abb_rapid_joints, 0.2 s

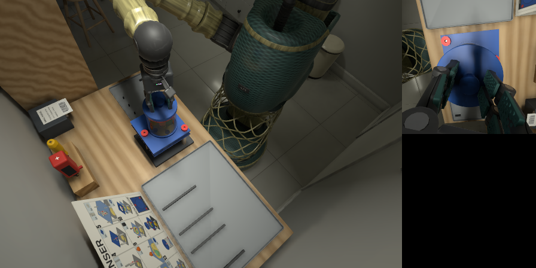R joints 132 41 77 107 124 96 12, 619 -126 280, 0 0 -100, 79 -61 0, 44. Torso joints 472. Camera 916 192 879, -42 -22 -88, -60 80 9
MoveAbsJ [132.2,41.3,76.7,107.1,124.1,96.0,11.7], vmax, fine, tool0;
g_MoveTo 43.6;
Set_torso [472.3];

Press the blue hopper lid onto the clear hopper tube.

g_MoveTo 43.7;
